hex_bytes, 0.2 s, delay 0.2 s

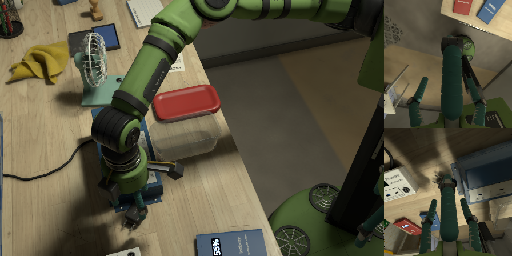R -136 786 470, 0 100 1, -50 0 87, 63. L 277 601 312, 0 100 0, -87 0 50, 102. Camera 1761, -2 76 64, 100 2 0

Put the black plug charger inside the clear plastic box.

80080080080080080060A800800800800800800000
